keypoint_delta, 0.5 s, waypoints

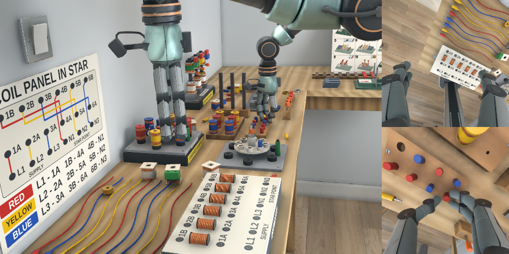R 235 455 1390, 0 100 0, -32 0 95, 16, tips 0 -17 145, 12 16 146, -12 15 147. L -46 207 664, 0 100 0, -13 0 99, 126, tips 0 75 145, 12 -74 147, -12 -74 147. Base. Camera 1288, -2 32 95, 100 5 0

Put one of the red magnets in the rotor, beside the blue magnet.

R502499501498501509503501492t500504500i500495500m500495500 L500500500 B500500500
